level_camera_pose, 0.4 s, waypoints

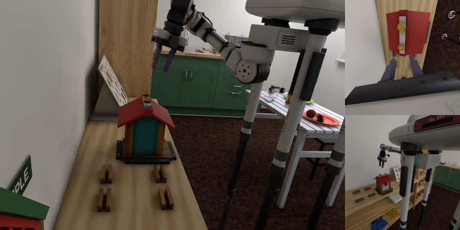R -25 170 928, -23 97 -8, 88 25 40, 36. Base. Camera 528, 4 35 94, 99 -11 0
R494543482477597492588525540036 B500500500

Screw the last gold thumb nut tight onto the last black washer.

R496539483471595490587531539036
